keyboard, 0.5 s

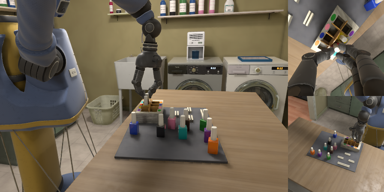R 1 252 870, -11 99 -5, -90 -12 -43, 5, tips 0 -14 176, 15 15 178, -15 10 177. Base. Camera 348, -1 29 96, 100 3 0

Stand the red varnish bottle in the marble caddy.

> f3 z11 thumb 0 -9 1 index 0 9 1 middle 0 5 0
